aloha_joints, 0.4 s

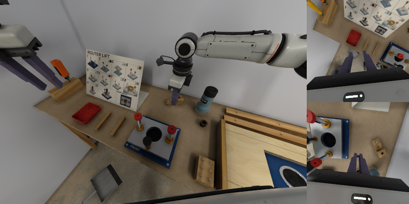R joints 103 33 -102 94 100 -84 3, 487 -148 142, 2 -1 -100, 84 -55 2, 10. L joints 128 59 -104 103 104 -96 48, 462 311 300, 20 2 -98, 9 -100 0, 40. Torso joints 384. Base. Head -6 47. Camera 149 -8 513, 68 -7 -73, -10 -99 0
[2.230, 1.031, -1.807, 1.803, 1.817, -1.683, 0.842, 0.32, 1.799, 0.580, -1.779, 1.648, 1.738, -1.472, 0.047, 0.08, 0.384, 0.000, 0.000, 0.000, -0.103, 0.819]

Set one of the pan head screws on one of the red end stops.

[2.231, 1.031, -1.806, 1.804, 1.817, -1.684, 0.843, 0.32, 1.921, 0.612, -1.750, 1.933, 1.843, -1.500, 0.691, 0.00, 0.384, 0.000, 0.000, 0.000, -0.103, 0.818]
